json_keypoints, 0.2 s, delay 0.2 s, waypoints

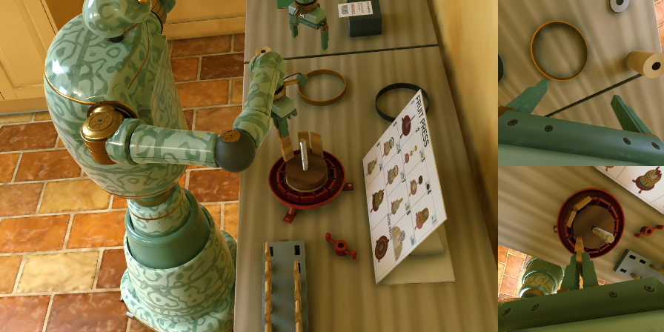R 433 -42 216, 9 -6 -99, 65 -75 10, 7. L 496 421 152, 0 0 -100, -79 62 0, 110. Base. Camera 602 -1290 1489, -15 66 -74, 99 7 -13
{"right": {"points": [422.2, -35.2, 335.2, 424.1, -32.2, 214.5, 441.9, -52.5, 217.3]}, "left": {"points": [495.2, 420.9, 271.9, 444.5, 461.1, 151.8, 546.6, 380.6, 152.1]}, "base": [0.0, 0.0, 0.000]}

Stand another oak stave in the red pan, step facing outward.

{"right": {"points": [418.1, 13.3, 310.1, 425.6, 13.9, 189.9, 436.4, -2.8, 192.1]}, "left": {"points": [494.9, 421.3, 272.2, 444.3, 461.3, 152.0, 546.4, 380.9, 152.4]}, "base": [-0.2, -0.1, 0.001]}
